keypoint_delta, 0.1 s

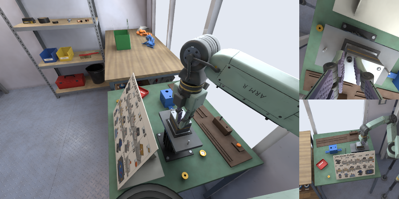R 116 356 284, 0 100 0, -57 0 82, 16. Base. Head 0 42. Camera 586, 0 67 74, 100 0 0

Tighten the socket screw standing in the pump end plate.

R498500502512500515488500485 B500500500
